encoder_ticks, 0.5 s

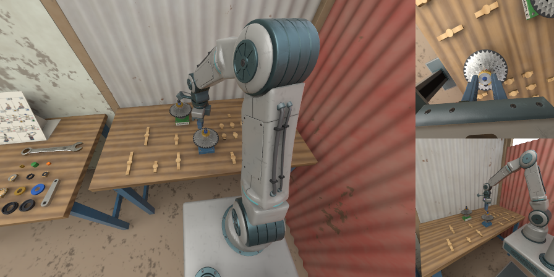R joints -3 20 15 112 -6 49 -51, 497 116 200, 1 1 -100, 95 -32 0, 25. Torso joints 568. Base. Head -7 52. Camera -2 141 732, 61 -7 -79, -12 -99 0
2020,2273,2213,3318,1981,2603,1464,25,568,0,0,2048,1971,2644

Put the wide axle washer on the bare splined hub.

2059,2265,2223,3354,1973,2579,1353,0,568,0,0,2048,1971,2644
